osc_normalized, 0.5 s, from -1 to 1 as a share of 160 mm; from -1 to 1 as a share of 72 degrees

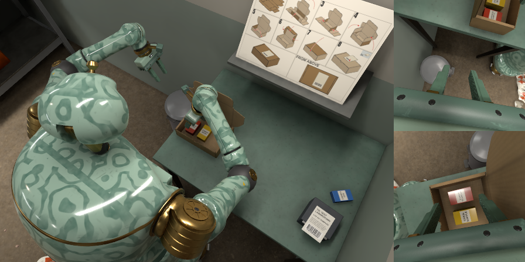R 487 43 731, -1 33 -94, 100 1 0, 76. L 566 270 774, 2 -41 -91, -100 -3 0, 40. Base. Camera 103 -343 1669, 33 32 -89, 58 -81 -8

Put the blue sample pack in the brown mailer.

[-0.035, -0.789, 0.017, -0.048, 0.026, -0.138, -0.49, 0.000, 0.000, 0.000, 0.000, 0.000, 0.000, 0.28, 0.000, 0.000, 0.000]
